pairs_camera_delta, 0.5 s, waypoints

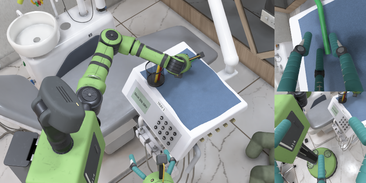R 31 199 1135, -23 -47 85, 85 -52 -6, 102. L 223 -137 1834, 30 -14 94, 74 66 -14, 36. Camera 2446, -10 -60 -80

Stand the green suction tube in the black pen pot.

R: position x=+0 y=+0 z=+0 | L: position x=+0 y=+0 z=+2 grip=-9
